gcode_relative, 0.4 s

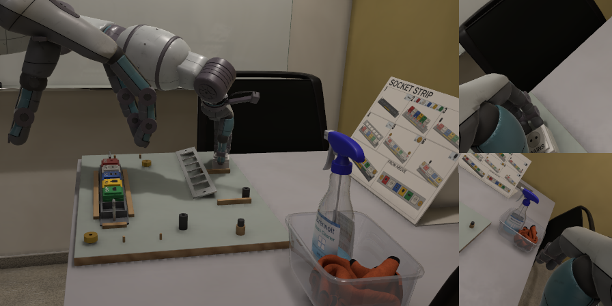R 613 -323 315, 0 0 -100, 100 0 0, 119, tips 21 -14 152, 30 130 154, 6 130 155. L 953 338 56, 0 0 -100, -25 -97 0, 41, tips 21 -26 153, 34 -88 155, 9 -88 154. Base. Camera 638 -946 487, 24 92 -31, 97 -24 5

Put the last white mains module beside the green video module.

T2 G91 G1 X0.0 Y-0.1 Z6.3 A0.0 B0.0 C0.0 S24.1
T2 M100 (thumb) 0.4 -9.8 -2.6
T2 M100 (index) -1.1 5.9 -1.2
T2 M100 (middle) -0.2 6.0 -2.1
